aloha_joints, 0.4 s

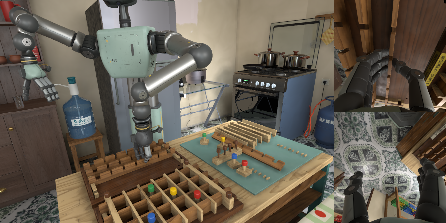R joints 133 45 -128 115 -74 24 63, 484 -269 349, 0 0 -100, 0 100 0, 126, tips 0 -75 145, 23 74 147, 0 74 147, -23 74 147. L joints 79 40 -106 98 -67 -6 11, 473 200 66, -7 -7 -99, 71 70 -10, 2, tips 0 11 145, 23 -9 147, 0 -9 146, -23 -9 147. Torso joints 833. Base. Camera 1210 511 542, -92 -24 -32, -23 97 -6
[1.376, 0.707, -1.850, 1.709, -1.166, -0.101, 0.188, 0.02, 0.000, 0.011, 0.145, 0.023, -0.009, 0.147, 0.000, -0.009, 0.146, -0.023, -0.009, 0.147, 2.326, 0.792, -2.232, 1.999, -1.285, 0.423, 1.095, 1.00, 0.000, -0.075, 0.145, 0.023, 0.074, 0.147, 0.000, 0.074, 0.147, -0.023, 0.074, 0.147, 0.833, 0.000, 0.000, 0.000]

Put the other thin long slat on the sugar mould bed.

[1.377, 0.708, -1.848, 1.712, -1.168, -0.100, 0.190, 0.03, 0.000, 0.012, 0.145, 0.023, -0.010, 0.147, 0.000, -0.010, 0.146, -0.023, -0.010, 0.147, 2.326, 0.791, -2.232, 1.997, -1.285, 0.424, 1.095, 1.00, 0.000, -0.075, 0.145, 0.023, 0.074, 0.147, 0.000, 0.074, 0.147, -0.023, 0.074, 0.147, 0.833, 0.000, 0.000, 0.000]
